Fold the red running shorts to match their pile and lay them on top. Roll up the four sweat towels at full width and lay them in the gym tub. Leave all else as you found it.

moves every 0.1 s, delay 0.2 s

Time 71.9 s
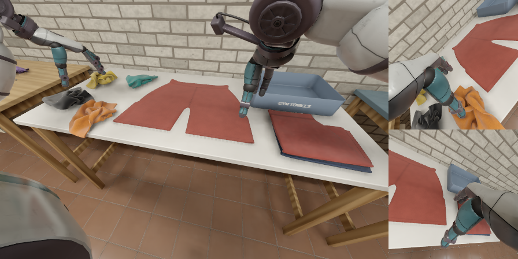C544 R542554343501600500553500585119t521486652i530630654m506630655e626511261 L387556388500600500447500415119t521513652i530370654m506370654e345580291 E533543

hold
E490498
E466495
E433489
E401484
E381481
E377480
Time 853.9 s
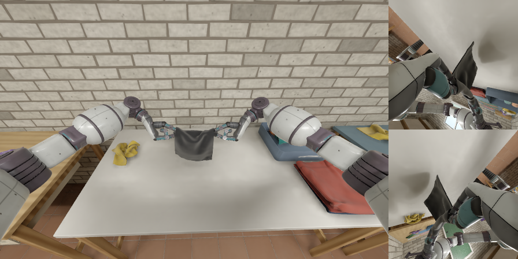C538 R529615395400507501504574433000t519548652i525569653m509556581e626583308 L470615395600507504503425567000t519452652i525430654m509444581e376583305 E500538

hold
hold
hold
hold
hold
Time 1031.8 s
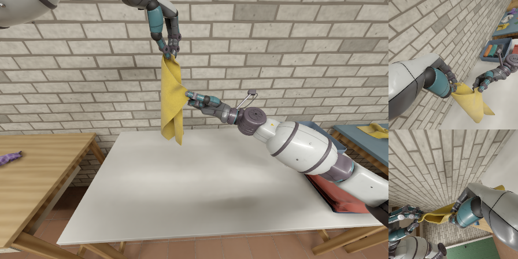C538 R493552372416451478454546576000t522547653i525570654m509555581e638591292 L477519375508599513447515416000t521446650i530430654m506432652e364508295 E500538

R505487498497501487500e515440502 L499506500501498499500
R505487499497502487500e512444500 L499506500501498500500
R505485499497502487500e509449499 L500503499501498500500
R504489498497502486500e506453499 L500506499
R504489499498502487500e503456499 L499506500501498499500
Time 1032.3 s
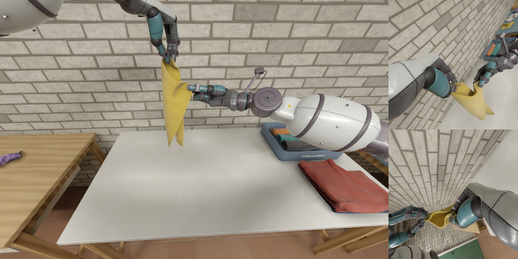C538 R496546371406469484468558575000t521548653i525570654m509555581e648560293 L476522375508599514451516415000t521446650i530430654m506432652e363509294 E500538

R503487499499502487500e502458498 L499505501
R503489499498503487500 L499507500500498500500
R503489499498503487500 L499506500500498500500
R503488499498503488500 L500505500501498500500
R503490499498503488500 L500506500
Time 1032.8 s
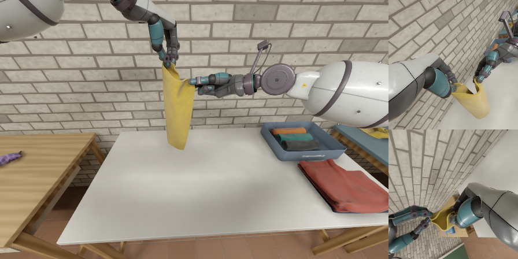C538 R498540370401493490488567573000t521548653i524570654m509555581e650534292 L476526375508598515454517413000t521446650i530430654m506432652e362511293 E500538

R503489499498503488500 L500505500501499500500e498500498
R503490499498502488500 L500505500501498499500e497498496
R502490499498502488500 L500506499e499499498
R501490499499502488500 L500506499500498500500e499502500
R501491500499502488500 L500507500500498500500e499504501
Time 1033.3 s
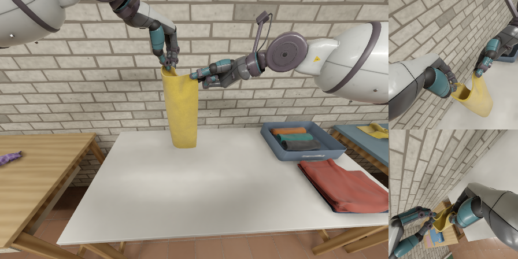C538 R500536370401512494505570571000t521548652i524570654m509555581e648525292 L476529376509598517456519412000t521446650i530430654m506432652e361511293 E500538

R500490500499502488500 L501504501e500500500
R500491500499502488500 L500506500501499500500e499501499
R500492500499501488500 L500506500501498500500
R499491499500500488500 L500504500501498499500
R499494500501500488500 L500506500501498499500
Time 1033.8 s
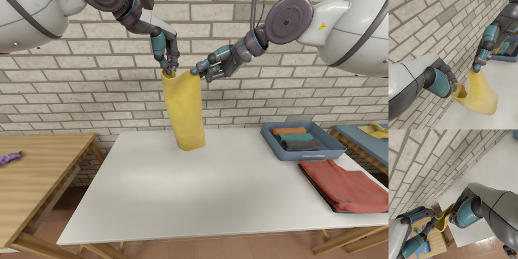C538 R501532370406535498524568569000t521548652i525570654m509555581e642511295 L476532376508598518459520411000t521446650i530430654m506432652e360512293 E500538

R498492500502499488500 L501505500
R498493500502498488500 L501505500501499500500
R498493500503498489500 L502506500501498500500m501507497
R499493500504498489500 L502506499502498499500
R499493500505497488500 L503505499
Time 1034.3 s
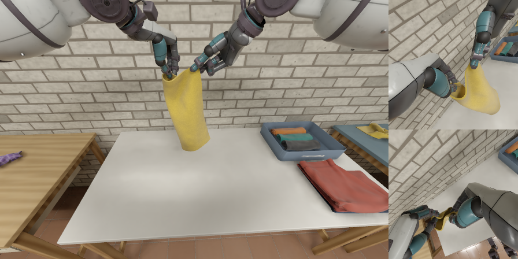C538 R500529370415553498536560571000t521548652i524570654m509555581e637504298 L476535376509598520462522410000t521446650i530430654m506432652e360514293 E500538

R498494500505496488500e488482502 L502505499501499499500
R498494500505495488500 L503505500501498500500
R498495500505495488500 L503505500502498500500
R498494500505495490500 L504503499502499499500
R500498500504496494500
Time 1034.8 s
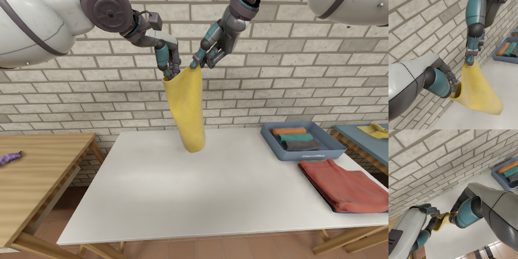C538 R500526370428570498542546578000t521548652i524570654m509555581e630495299 L478538376509597522465524409000t521446650i530430654m506432652e360515293 E500538

L501501500
R500500500500500499500
hold
hold
hold
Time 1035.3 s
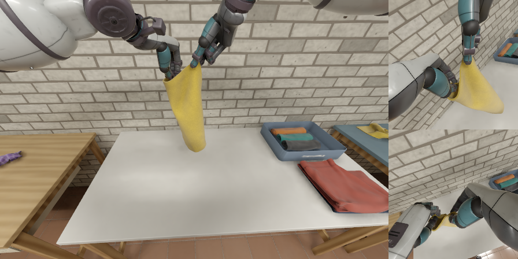C538 R500525370436577499542537583000t521548652i524570654m509555581e627492300 L479538375510597524466526410000t521446650i530430654m506432652e360515294 E500538

hold
hold
hold
hold
hold
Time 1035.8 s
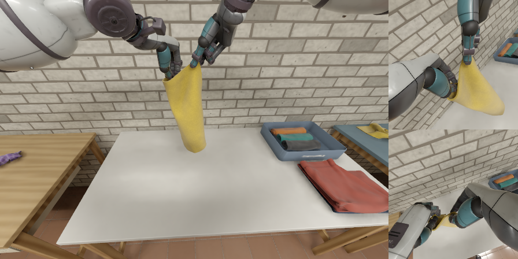C538 R500525370436577499542537583000t521548652i524570654m509555581e627491300 L479538375510597524466526410000t521446650i530430654m506432652e360515294 E500538

hold
hold
hold
hold
hold
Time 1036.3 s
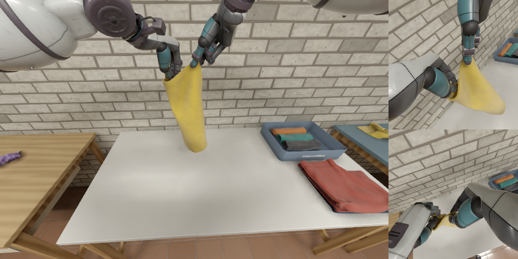C538 R500525370436577499542537583000t521548652i524570654m509555581e627491300 L479538375510597524466526410000t521446650i530430654m506432652e360515294 E500538

hold
hold
hold
hold
hold
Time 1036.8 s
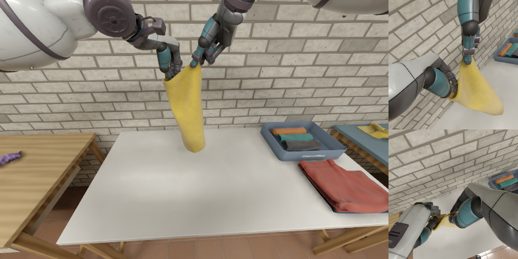C538 R500525370436577499542537583000t521548652i524570654m509555581e627491300 L479538375510597524466526410000t521446650i530430654m506432652e360515294 E500538

hold
hold
hold
hold
Lt503482492i499515494m500505498
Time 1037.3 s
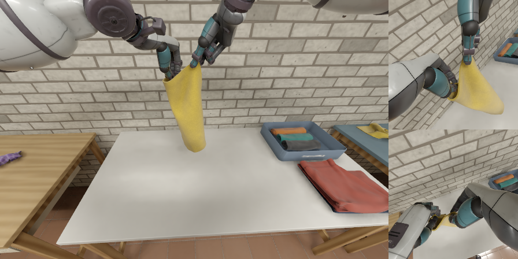C538 R500525370436577499542537583000t521548652i524570654m509555581e627491300 L479538375510597524466526410000t521446650i530430654m506432652e360515294 E500538

Lt501496498i500507498m500501500
Lt500511503i500496501m500493502
Lt500515503i500493501m500490502
Lt501516503i500492501m500490502
Lt500508501i500495501m500496501
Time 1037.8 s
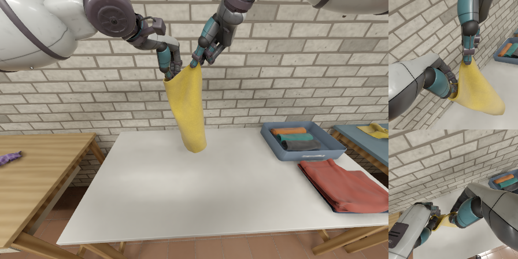C538 R500525370436577499542537583000t521548652i524570654m509555581e627491300 L479538375510597524466526410000t521449651i530429654m506431653e360515294 E500538

Lt500502500i500499500
Lt500499500m500501500
hold
Lt500499500
hold
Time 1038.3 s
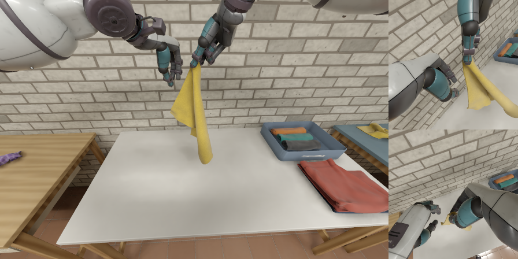C538 R500525370436577499542537583000t521548652i524570654m509555581e627491300 L479538375510597524466526410019t521462654i530422655m506422655e360515294 E500538

hold
hold
L500497500
L499494500t500501500i500499500m500499500e500495498
L499490500e500492497
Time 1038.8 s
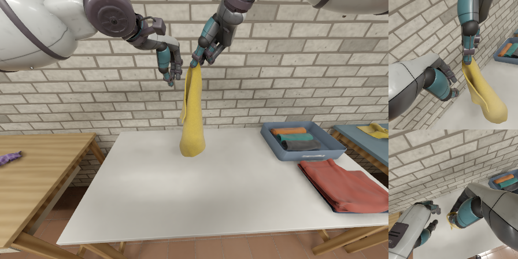C538 R500525370436577499542537583000t521548652i524570654m509555581e627491300 L479538375510597524466526410019t521462654i530423655m506423655e360515294 E500538

L499488500
L497489500t500501500i500499500m500499500
L495488500
L492489500t500502500i500498500m500498500
L490491501t500500499i500499500m500499500
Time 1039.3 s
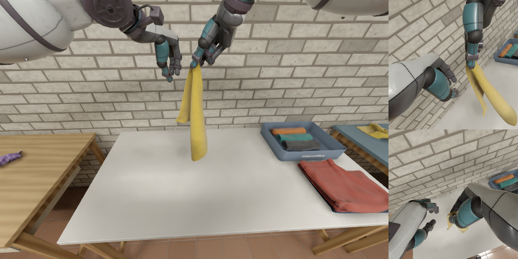C538 R500525370436577498542537583000t521548652i524570654m509555581e627492300 L478534376510597524466526410021t521463654i530422655m506422655e360513293 E500538

L488494501t500502500i500498500m500497500
L487496501t500501500i500499500m500499500
L487497501t500503500i500498500m500498499
L487498501t500501500i500499500
L487499501t500502500i500498500m500498500
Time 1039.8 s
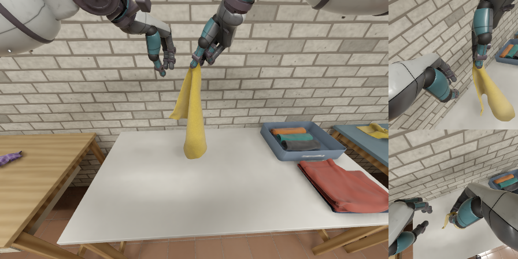C538 R500525370436577499542537583000t521548652i524570654m509555581e627492300 L472530376510597524466526410025t521464653i530419655m506419655e357513290 E500538

L488499501
L493499500
L497500500
hold
hold
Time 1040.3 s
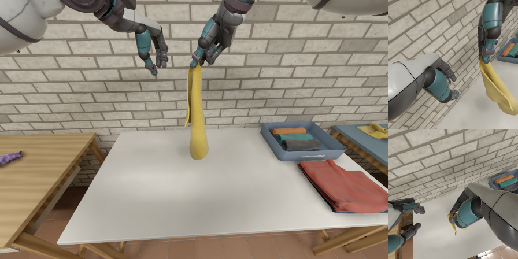C538 R500525370436577499542537583000t521548652i524570654m509555581e627492300 L466529376510597524466526410029t521467653i530417655m506417655e354515286 E500538

hold
R500499500501499499500
R502497500503496495500 L495501500500499500500t500502500i500498500m500498500
R504494500505493490500 L491503501t500501500i500499500m500499500e495499493
R504493500506492488500 L488504501499498501500t500503500i500497500m500497500e496499494
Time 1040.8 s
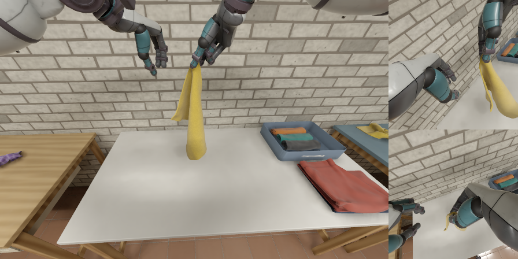C538 R500525370436577499542536583000t521548652i524570654m509555581e627492300 L466529376510597524466526410029t521467653i530417655m506417655e354515286 E500538

R504494500505492487500 L488503501t501501500i500499500m500499500e496501495
R504494501505491488500 L489503501499499500500t501504500i500497500m500497500
R504495502505491488500 L489504502499498500500t500501500i500499500m500499500
R504495502505491489500 L489504502t500504500i500497500m500497500
R504495501504491490500 L489504501500499501500t500501500i500499500m500499500
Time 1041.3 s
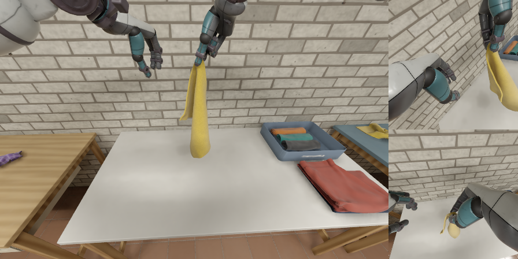C538 R503523370454589499535520592000t521548652i524570654m509555581e624487300 L461531377509597523468524408034t521469653i530414655m506414655e352516283 E500538

R503496500504490490500 L489504501500498501500t500504500i500497500m500497500
R502495500504490491500 L489503501t500501500i500499500m500499500
R503496500503490492500 L489503501499499500500t500504500i500496500m500496500
R503497500502490493500e501497497 L488503501499498500500t500501500i500499500m500499500
R503498501502490494500 L489504502t500504500i500496500m500497500
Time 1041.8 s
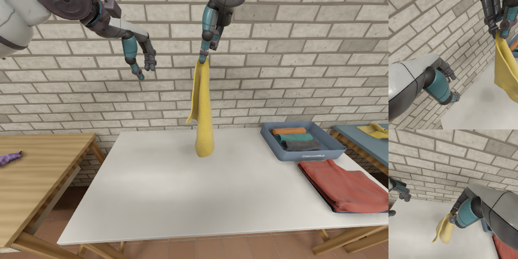C538 R506520371472596500520506598000t522548652i524570654m509555581e622484299 L454533377507597523471524407042t521473653i530411655m506411655e349518280 E500538

R502497501502490494500 L489504502499499501500t500501500i500499500m500499500
R502497501502489495500 L489504501499498501500t500504500i500497500m500496500
R502497500502489495500 L489503501t500501500i500499500m500499500
R503499500502490495500 L488504501500498500500t500504500i500497500m500497500
R502498500501490495500 L488503501t500501500i500499500m500499500e496501493
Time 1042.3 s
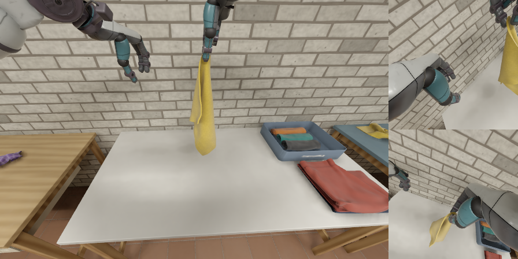C538 R508519371483599500501501600000t522548653i524570654m509555581e622484299 L448535378506598521473522406048t521476653i530408655m506407655e347519278 E500538

R502498500501489496500 L490504501499499500500t500503500i500497500m500497500e497498494
R502497500501489496500e503502499 L491503502499499500500t501501500i500499500m500499500e498500496
R502498501501489497500 L492503502t501503500i500497500m500497500
R501496501501489498500 L493500501500499501500t500501500i500499500m500499500
R502502500500489498500 L495504500t500502500i500498500m500498500
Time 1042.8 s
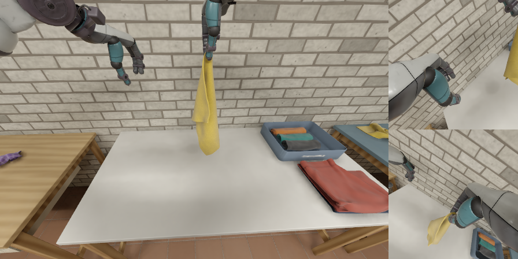C538 R509518371492600500481499598000t522548653i524570654m509555581e623486299 L442537378505598520476521405055t521480653i530404655m506404655e345520274 E500538

R502500500500490498500 L497501501500499500500
R501499501500494499500
Lt500501500
hold
hold
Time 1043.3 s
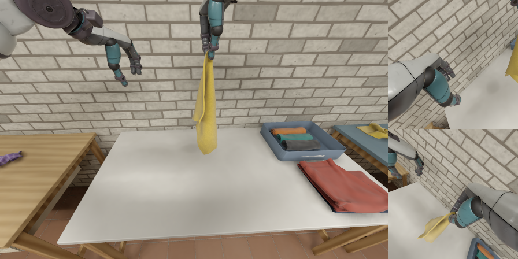C538 R510518372496600500464499593000t522548653i524570654m509555581e625489300 L440537379505598520477521405059t521482653i530402655m506402655e344521273 E500538

hold
hold
hold
hold
hold
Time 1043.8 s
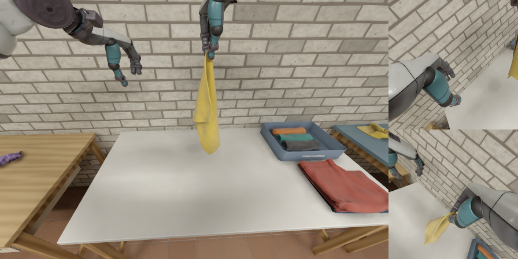C538 R510518372496600500464499593000t522548653i524570654m509555581e625489300 L440537379505598520477521405059t521482653i530402655m506402655e344521273 E500538

hold
hold
hold
hold
hold
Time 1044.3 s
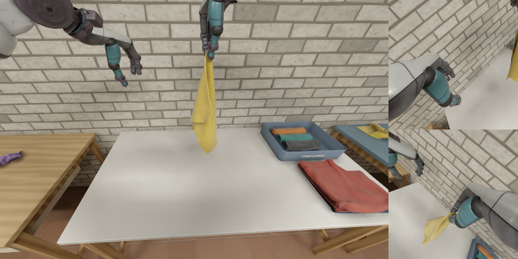C538 R510518372496600500464499593000t522548653i524570654m509555581e625489300 L440537379505598520477521405059t521482653i530402655m506402655e344521273 E500538

hold
hold
hold
hold
hold
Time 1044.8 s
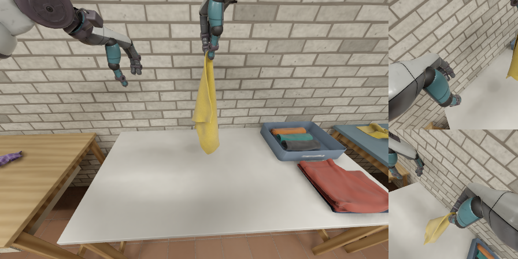C538 R510518372496600500464499593000t522548653i524570654m509555581e625489300 L440537379505598520477521405059t521482653i530402655m506402655e344521273 E500538

hold
hold
hold
hold
hold
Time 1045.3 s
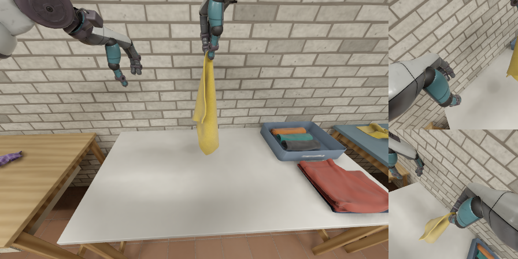C538 R510518372496600500464499593000t522548653i524570654m509555581e625489300 L440537379505598520477521405059t521482653i530402655m506402655e344521273 E500538

hold
hold
hold
hold
hold
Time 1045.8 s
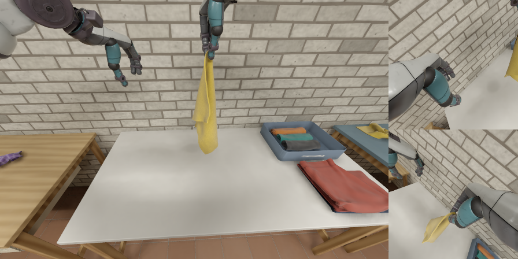C538 R510518372496600500464499593000t522548653i524570654m509555581e625489300 L440537379505598520477521405059t521482653i530402655m506402655e344521273 E500538

hold
hold
hold
hold
hold
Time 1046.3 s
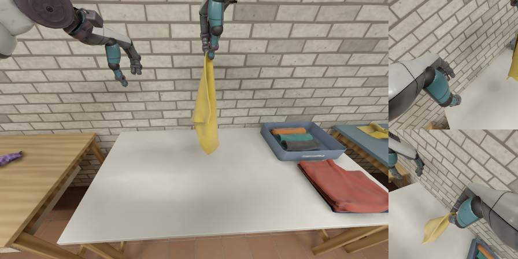C538 R510518372496600500464499593000t522548653i524570654m509555581e625489300 L440537379505598520477521405059t521482653i530402655m506402655e344521273 E500538

hold
hold
hold
hold
hold
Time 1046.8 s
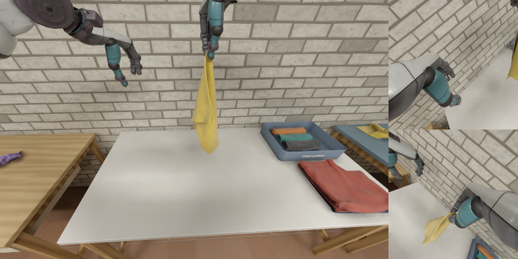C538 R510518372496600500464499593000t522548653i524570654m509555581e625489300 L440537379505598520477521405059t521482653i530402655m506402655e344521273 E500538

hold
hold
hold
hold
hold
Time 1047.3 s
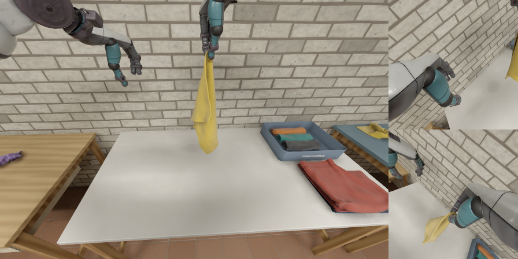C538 R510518372496600500464499593000t522548653i524570654m509555581e625489300 L440537379505598520477521405059t521482653i530402655m506402655e344521273 E500538

hold
hold
hold
hold
hold
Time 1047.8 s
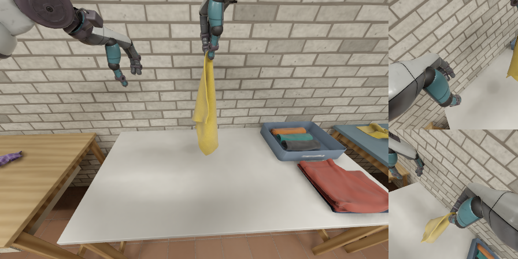C538 R510518372496600500464499593000t522548653i524570654m509555581e625489300 L440537379505598520477521405059t521482653i530402655m506402655e344521273 E500538

hold
hold
hold
hold
hold
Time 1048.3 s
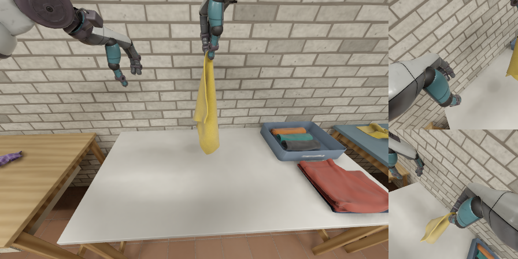C538 R510518372496600500464499593000t522548653i524570654m509555581e625489300 L440537379505598520477521405059t521482653i530402655m506402655e344521273 E500538

hold
hold
hold
hold
hold
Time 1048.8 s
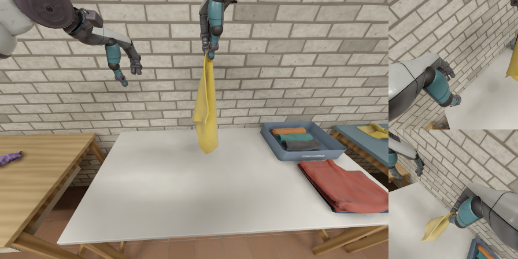C538 R510518372496600500464499593000t522548653i524570654m509555581e625489300 L440537379505598520477521405059t521482653i530402655m506402655e344521273 E500538

hold
hold
hold
hold
hold
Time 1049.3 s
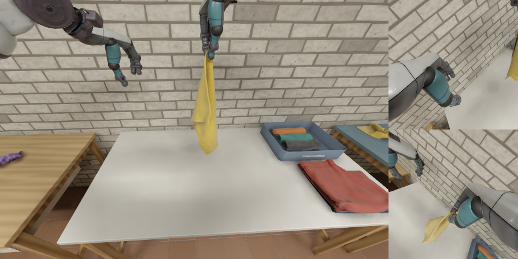C538 R510518372496600500464499593000t522548653i524570654m509555581e625489300 L440537379505598520477521405059t521482653i530402655m506402655e344521273 E500538

hold
hold
hold
hold
hold
